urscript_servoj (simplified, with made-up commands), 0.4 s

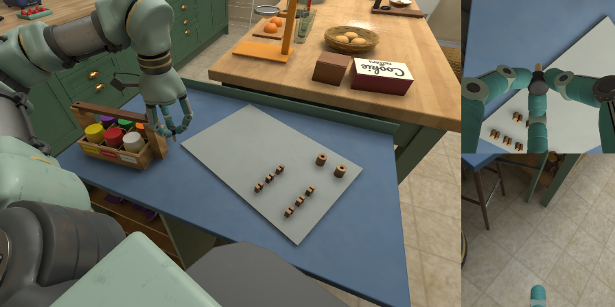R joints 131 26 99 126 24 130 54, 288 -436 199, 64 52 -56, 54 -83 -15, 142, tips 0 -82 147, 71 41 147, -71 41 147. L joints 116 83 -97 124 -123 130 61, 332 415 173, 0 -1 -100, 41 91 0, 12, tips 0 14 145, 12 -7 145, -11 -7 145. Torso joints 284. Base. Head 38 46. Camera 87 50 520, 55 43 -72, 61 -79 0
right: servoj([2.2918, 0.4545, 1.7344, 2.1917, 0.4179, 2.2616, 0.9396])
right: rq_move(0)
right: set_thumb([0.000, -0.082, 0.147])
right: set_index([0.071, 0.041, 0.147])
right: set_middle([-0.071, 0.041, 0.147])
left: servoj([2.0186, 1.4447, -1.6891, 2.1609, -2.1547, 2.2615, 1.0732])
left: rq_move(234)
left: set_thumb([0.000, 0.014, 0.145])
left: set_index([0.012, -0.007, 0.145])
left: set_middle([-0.011, -0.007, 0.145])
set_torso([0.284])
set_base([0.000, 0.000, 0.0000])
set_head([0.6589, 0.8030])

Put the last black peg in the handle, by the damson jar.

right: servoj([2.2901, 0.4532, 1.7355, 2.1914, 0.4196, 2.2622, 0.9405])
left: servoj([2.0205, 1.6839, -1.5566, 1.9727, -2.5692, 2.6941, 0.3580])
left: rq_move(191)
left: set_thumb([0.000, -0.017, 0.121])
left: set_index([-0.026, 0.016, 0.107])
left: set_middle([0.025, 0.015, 0.108])
set_base([0.000, 0.000, 0.0001])
